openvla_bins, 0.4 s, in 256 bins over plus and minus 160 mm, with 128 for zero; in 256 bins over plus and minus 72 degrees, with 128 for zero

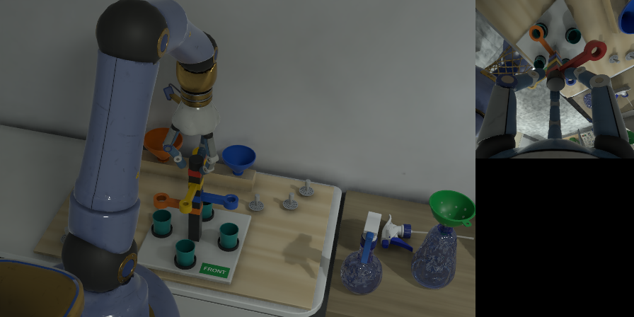R -84 5 1450, -5 78 62, 99 -6 15, 36, tips 0 -26 146, 23 13 147, -22 13 147. Base. Camera 1140, 5 -78 -62

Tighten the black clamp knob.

128 128 128 131 65 78 65 128 128 128 128 128 128 128 128 128 128 128 128
